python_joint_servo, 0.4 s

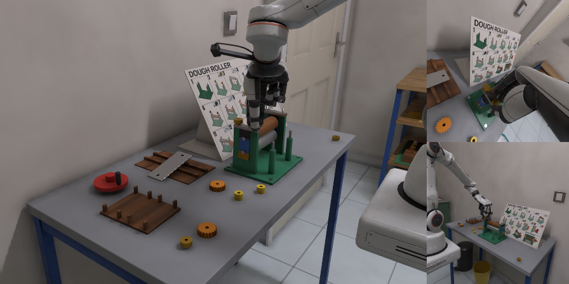R joints -22 -2 123 -63 74 86, 513 38 166, 0 0 -100, 45 -90 0, 14, tips 21 48 176, 34 83 177, 9 84 178, -14 58 85, -30 58 76. Torso joints 483. Base. Camera 51 881 496, 54 -76 -38, -81 -58 1
arm.servo_j([-0.375, -0.027, 2.145, -1.102, 1.283, 1.508])
arm.gripper.move(0.014)
arm.move_thumb(0.021, 0.048, 0.176)
arm.move_index(0.034, 0.083, 0.177)
arm.move_middle(0.009, 0.084, 0.178)
arm.move_ring(-0.014, 0.058, 0.085)
arm.move_little(-0.030, 0.058, 0.076)
torso.move(0.483)
base.move(0.000, 0.000, 0.000)

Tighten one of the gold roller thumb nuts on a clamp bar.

arm.servo_j([-0.379, 0.095, 2.006, -1.099, 1.537, 1.646])
arm.gripper.move(0.000)
arm.move_thumb(0.024, 0.078, 0.165)
arm.move_index(0.031, 0.069, 0.172)
arm.move_middle(0.008, 0.070, 0.171)
arm.move_ring(-0.014, 0.059, 0.080)
arm.move_little(-0.030, 0.059, 0.073)
